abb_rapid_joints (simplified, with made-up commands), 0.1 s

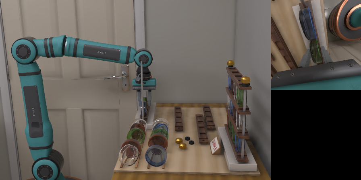R joints -19 -9 110 0 79 -85, 535 160 94, 0 0 -100, -97 -23 0, 36. Camera 1047 -1423 560, -32 92 -23, 95 33 -3
MoveAbsJ [-18.7,-9.1,109.6,0.0,79.4,-84.8], v10, fine, tool0;
g_MoveTo 35.7;

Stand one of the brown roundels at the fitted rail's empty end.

MoveAbsJ [-18.7,-9.4,106.1,0.0,83.0,-84.8], v150, fine, tool0;
